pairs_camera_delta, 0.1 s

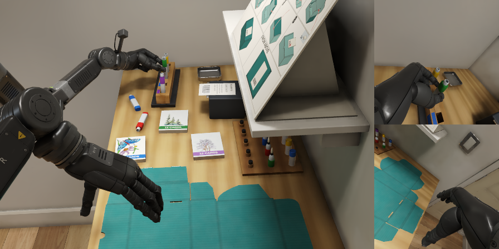R -111 139 804, 5 84 54, 100 -6 0, 96, tips 15 -12 123, 21 106 124, 4 106 125, -13 107 122, -28 104 102. L -84 -198 1650, 89 40 21, -4 54 -84, 7, tips 15 -31 125, 16 -61 126, 6 -44 67, -10 -42 60, -22 -40 54. Base. Camera 807, -5 -84 -54

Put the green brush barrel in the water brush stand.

L: position x=+0 y=+5 z=+2 grip=-7 thumb thumb_x=+1 thumb_y=-5 thumb_z=-1 index index_x=+1 index_y=+6 index_z=-1 middle middle_x=+0 middle_y=+0 middle_z=-1 ring ring_x=+0 ring_y=+0 ring_z=+0 little little_x=+0 little_y=+0 little_z=+0
